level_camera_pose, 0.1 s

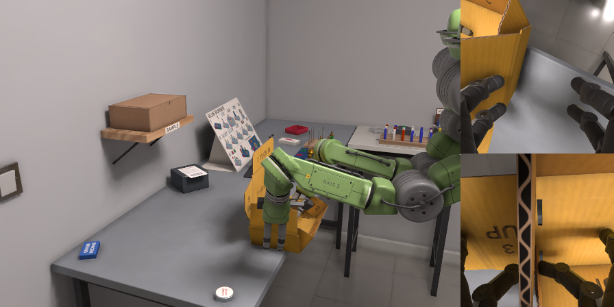R 210 645 1309, -39 91 16, -41 -2 -91, 126, tips 18 -86 142, 18 77 144, -18 6 138, -18 -7 138. L 108 563 1014, -1 90 43, -9 42 -90, 75, tips 18 46 147, 18 -45 147, -18 -46 147, -18 45 146. Base. Camera 1525, -1 31 95, 100 2 0
R552661577461591516459498409126t500500500i500500500m500500500r500500500 L527641504499590543491542410075t500500500i500500500m500500500r500500500 B500500500

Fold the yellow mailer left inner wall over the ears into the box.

R553664578462591517459500409126t503503502i500494503m500489495r500510496 L532639507488593534508535407076i500499500
